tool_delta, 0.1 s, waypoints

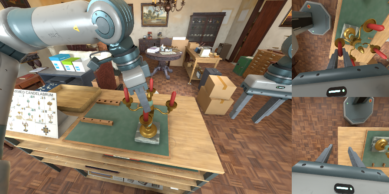R 390 297 260, 0 100 0, -96 0 28, 66. L 1 248 268, 26 96 8, -23 -2 97, 19. Base. Camera 1445, 0 60 80, 100 0 0

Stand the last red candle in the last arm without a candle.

R500500500500501500500 L505500511499499499496 B500500500
